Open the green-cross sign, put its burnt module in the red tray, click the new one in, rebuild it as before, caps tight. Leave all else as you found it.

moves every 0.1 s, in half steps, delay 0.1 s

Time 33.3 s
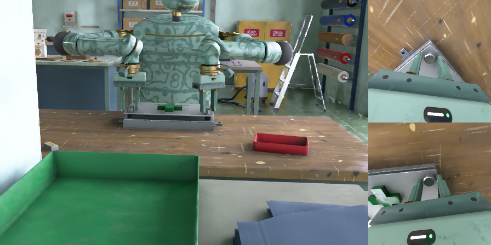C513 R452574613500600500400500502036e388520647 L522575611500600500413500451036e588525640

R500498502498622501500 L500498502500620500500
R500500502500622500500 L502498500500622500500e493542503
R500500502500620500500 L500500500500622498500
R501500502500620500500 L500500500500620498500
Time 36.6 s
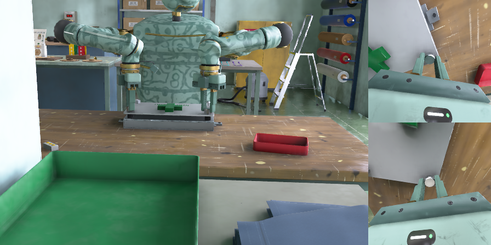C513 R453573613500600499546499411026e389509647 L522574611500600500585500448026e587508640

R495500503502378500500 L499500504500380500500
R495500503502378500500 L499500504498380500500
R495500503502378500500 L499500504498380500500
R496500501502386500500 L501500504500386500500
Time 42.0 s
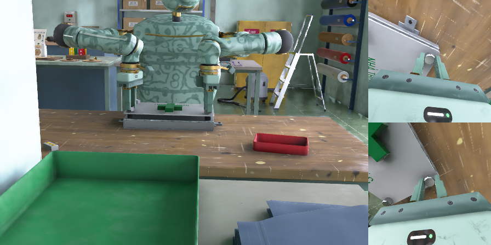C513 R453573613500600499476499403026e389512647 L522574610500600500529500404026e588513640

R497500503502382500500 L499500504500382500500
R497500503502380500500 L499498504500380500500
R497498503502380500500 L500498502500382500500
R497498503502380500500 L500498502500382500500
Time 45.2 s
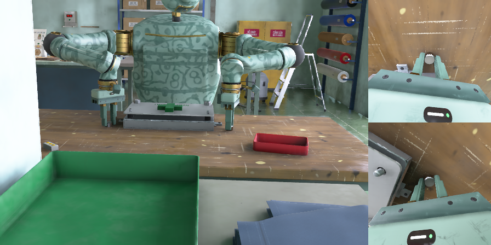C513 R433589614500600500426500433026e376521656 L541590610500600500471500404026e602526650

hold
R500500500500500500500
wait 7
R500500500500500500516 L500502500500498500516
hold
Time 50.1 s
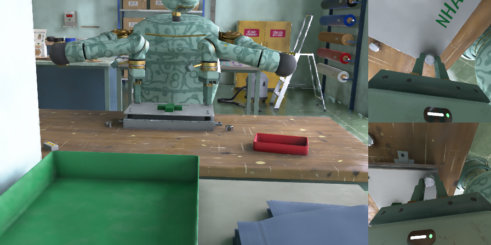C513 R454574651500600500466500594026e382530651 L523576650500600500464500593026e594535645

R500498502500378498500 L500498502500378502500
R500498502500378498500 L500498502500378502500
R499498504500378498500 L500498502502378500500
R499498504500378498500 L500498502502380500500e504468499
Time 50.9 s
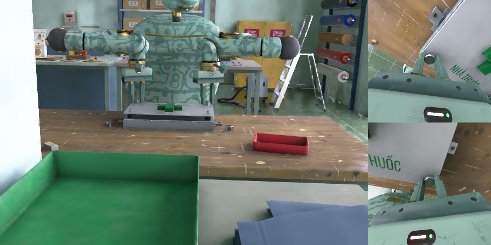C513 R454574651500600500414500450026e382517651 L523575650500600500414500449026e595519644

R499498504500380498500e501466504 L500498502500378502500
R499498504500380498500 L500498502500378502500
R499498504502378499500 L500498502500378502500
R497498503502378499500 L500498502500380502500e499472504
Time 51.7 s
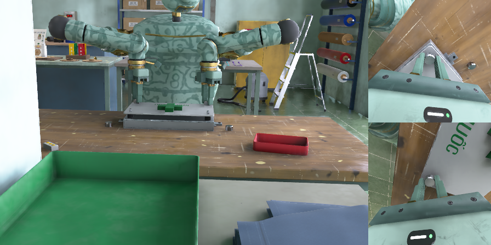C513 R454574651500600499564499423026e383506652 L523575649500600500565500424026e593505645

R497498503500378500500 L501498504500378500500
R497498503500378498500 L501498504500378500500e491468504
R497498503500386498500 L501498504500388500500
R497498503500428500500 L501498502500428500500
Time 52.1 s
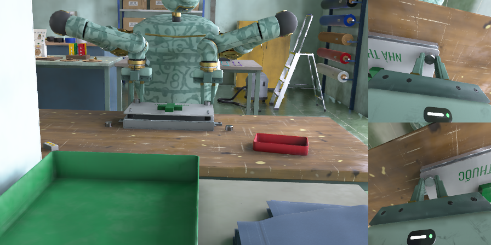C513 R454574651500600500600500500026e384501653 L523575649500600500600500502026e591497646

R497498503500472500510 L501498502500472500510
hold
hold
L500500502
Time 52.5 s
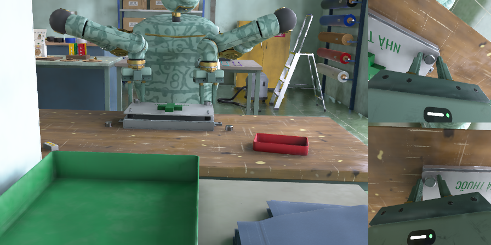C513 R454574652500600500598500522036e384500653 L523575650500600500597500523036e591495647

R502500500500508500500 L500500502500508500500
R502500500500548502500 L500500502500548500500
R500500500500592502500e497510497 L500498500500592500500
R500500500500618502500 L500500500500616500500
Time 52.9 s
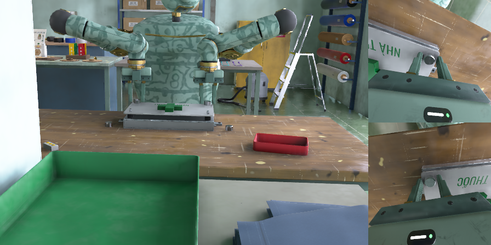C513 R454574652500600500600500499036e384500653 L523575650500600500600500501036e591496647

R500498500500622500500 L500500500500622500500
R500500502500620500500 L500500502500622500500
R500500500500620500500 L500498500498622500500
R502500500500620502500 L500498500498620500500
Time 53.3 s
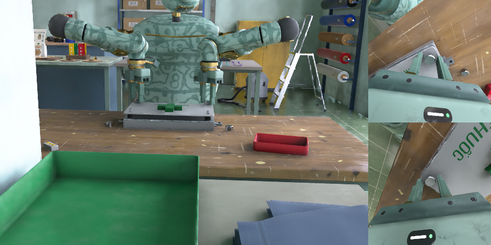C513 R454574652500600500564500423036e383504652 L523575650500600500565500424036e593503646

R500498500500622502500 L500500500500622498500e503538495
R500498502500622502500 L500500502500622498500
R500500502500622500500 L500500502500620498500
R500500502500622500500 L500500500500620500500
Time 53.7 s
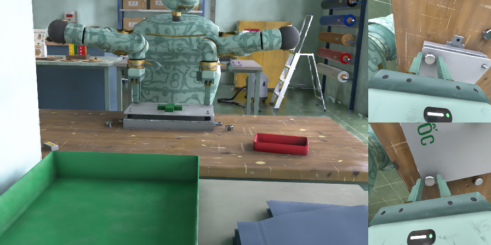C513 R454574652500600500482500402036e382509652 L523575650500600500483500401036e594510645

R500500500500620502500 L500500500500620500500
R502500500500620502500 L500500500498622500500
R502500500500620502500 L500500502498620500500e500540498
R500500502500620502500e500520498 L500498500500620498500
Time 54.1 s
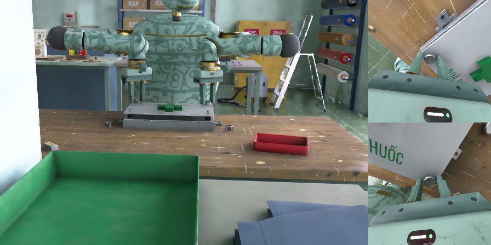C513 R454574651500600500413500450036e382515651 L523575650500600500414500449036e595517644

R500500502500622502500 L500498500500622498500
R500498500500620502500 L500500500500620500500
R500498500500622502500 L500500502500620500500
R502500500500622502500 L500500502500622500500
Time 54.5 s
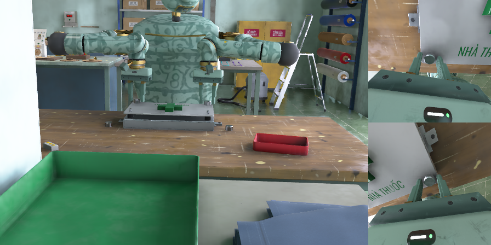C513 R454574651500600500406500535036e382520651 L523575650500600500406500533036e595525644

R501500502500620500500 L500500502498622500500e494542501
R500500502500620500500 L500500500498622500500
R500500500500620502500 L500500500500620498500
R500498500500622502500 L500498500500620498500
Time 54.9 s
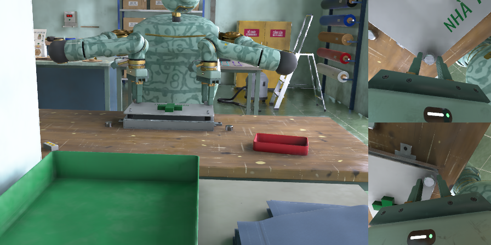C513 R454574652500600500466500594036e382527651 L523575650500600500465500594036e594533644

R500498500500614502500 L500498500500612498500e491540504
R500500502500572500500 L500500502500572500500
R501500502500528500464 L500500502500530500464
hold
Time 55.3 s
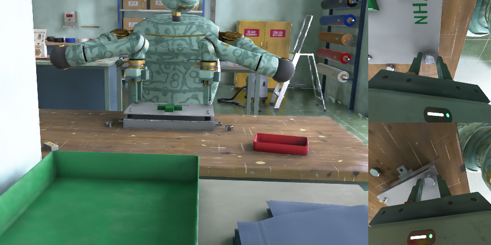C513 R454574652500600500530500595036e383533651 L523575650500600500528500596036e592540645

hold
hold
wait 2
R500500502500452500500 L500500500498450500500
R500500502500402500500 L500500500500402500500
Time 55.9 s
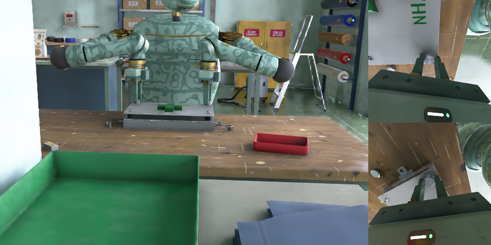C513 R454574651500600500531500595026e383533651 L523575650500600500529500596026e592540645

R500500502500380500500 L500500500500380502500
R500500502500378498500 L500500502500380502500
R500500502500378498500 L501500502500380500500e505464497
R500500502500378498500 L501500502500378500500
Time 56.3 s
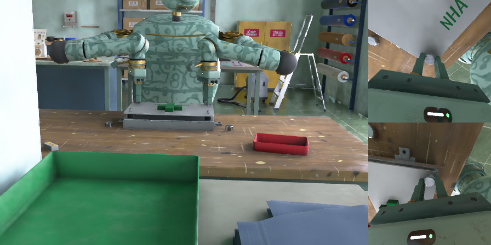C513 R454574651500600500456500590026e382527651 L523575650500600500454500589026e594532645

R500500502500378500500 L500500502500378500500
R500500502500378500500 L500500502500378500500
R499500504500380498500 L500500502500380502500
R499500504500378498500 L500500502500380502500e502470500
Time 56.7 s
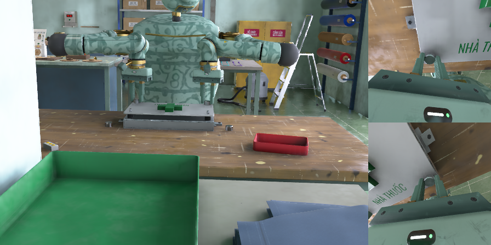C513 R454574651500600500403500524026e382520651 L523575650500600500402500522026e595524644

R499500504500378498500 L500500502500380502500
R499500504500378498500 L500500502500378502500
R499500504500380498500 L500500502500378502500
R499500504500378498500 L500500502500378502500
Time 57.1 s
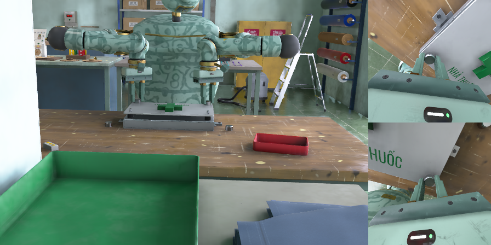C513 R454574651500600499419499441026e382514651 L523575649501600499420500439026e595517644

R499500504502378499500 L500500502500380502500
R499500504502380499500 L500500502500380502500
R499500504502378499500e501470504 L500500502500378502500
R499500504502378499500 L500500502500378502500
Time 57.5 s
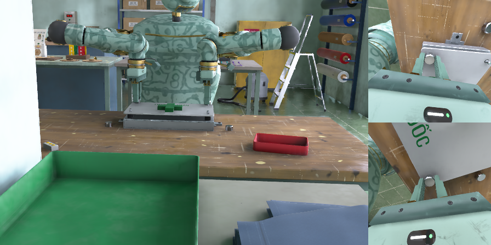C513 R454574651500600499493499400026e382509652 L523575649500600500495500400026e594509645

R499500504502378500500 L500500502500380502500e495470505
R497500503502378500500 L500500502500378500500
R497500503502378500500 L500500502500378500500
R497500503502380500500 L500500502500380500500e491470504
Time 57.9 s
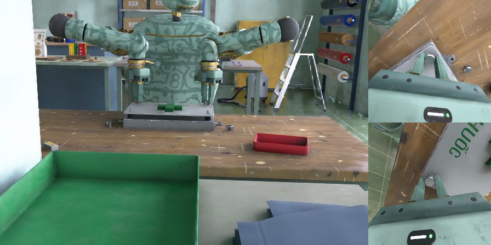C513 R454574651500600499573499431026e383504652 L523575649500600500574500432026e593502646

R497500503500380500500 L500500502500378500500
R497500503500388500500 L501500502500386500500
R497500503502428500500 L501500502500428500500
R497500503502470500510 L501500502500472500510
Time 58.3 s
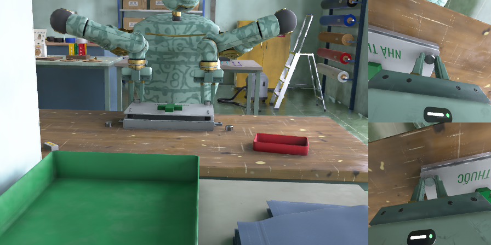C513 R454574651500600499600500509026e385499653 L523575649500600500599500511026e591495647

hold
hold
R500498500
R502498500500510500500 L500498502500508500500
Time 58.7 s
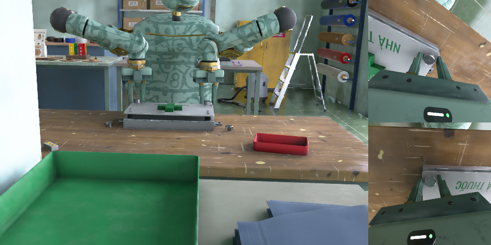C513 R454574652500600500598500522036e385499653 L523575650500600500597500523036e590494647

R502498500500550500500 L500498502500548500500
R500500500500592500500 L500500500500592500500
R500500500500616502500 L500500500500616500500
R500500500500620502500 L500500500500622500500
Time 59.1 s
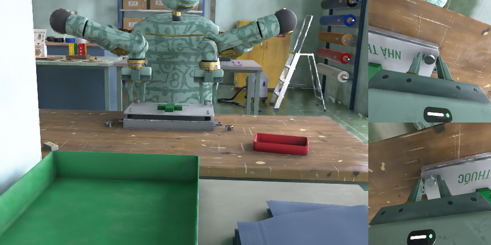C513 R454574652500600500599500488036e384500653 L523575650500600500600500490036e591497646

R500500502500620502500 L500500500500622500500e510540494
R500500502500622500500 L500500500500622500500
R502500500500622500500e499520498 L500500500500622500500
R502498500500620502500 L500498502498620500500
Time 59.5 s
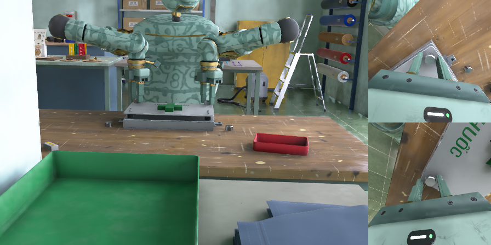C513 R454574652500600500555500417036e383506652 L523575650500600500556500417036e594504645

R500498502500622502500 L500500502499620498500
R500500502500622502500 L500500502500622498500
R500500500500622502500 L500500500500622498500
R502500500500622502500 L500500500500622500500e504542499
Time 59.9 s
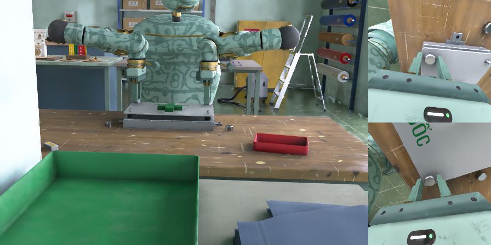C513 R454574652500600500472500404036e382510652 L523575650500600500473500404036e594511644

R500500500498620501500 L500500502500622500500
R500500502498620501500 L500500500500620500500
R500500502500620500500 L500500500498620500500
R500500500500622500500 L500500500498622500500
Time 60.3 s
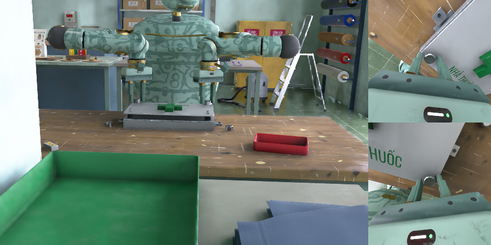C513 R454574652500600500408500460036e382515651 L523575650500600500409500459036e595519644

R500500500500622502500 L500498502500622498500e497538497
R501498502500622502500 L500498502500620498500
R502498500500620502500 L500500500500620500500
R500500500500620500500 L500500500500620500500
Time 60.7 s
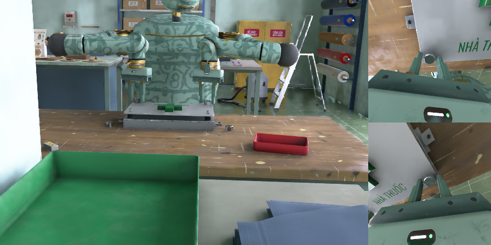C513 R454574652500600500411500545036e382522651 L523575650500600500410500543036e595526644

R500500502500622500500 L500500502499622498500
R500500502500622502500 L500500502499622498500e494542501
R500500500500620502500 L500500500500620498500
R502500500500612500500e504526501 L502500500500612500500
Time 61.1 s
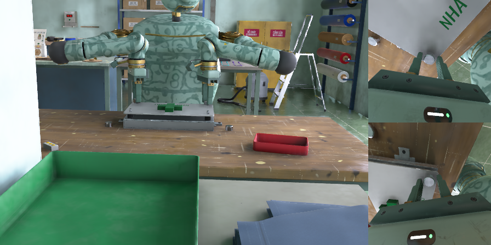C513 R454574652500600500477500597036e382529651 L523575650500600499475501597036e593534644

R500500500500572500500 L500498500500572500500
R500498502500528500464 L500500502500528500464
hold
hold
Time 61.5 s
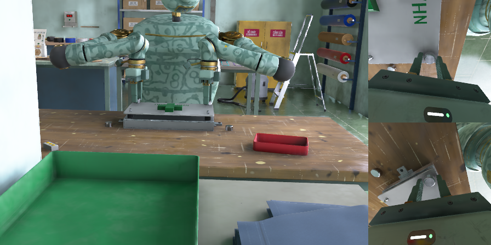C513 R454574651500600500531500595026e383533651 L523575650500600500529500596026e593539645

hold
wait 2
R501498502500452500500 L500500500500450500500
R500498502500402500500 L500500502500402500500
R500498502500380500500 L500500502500380500500e509464496
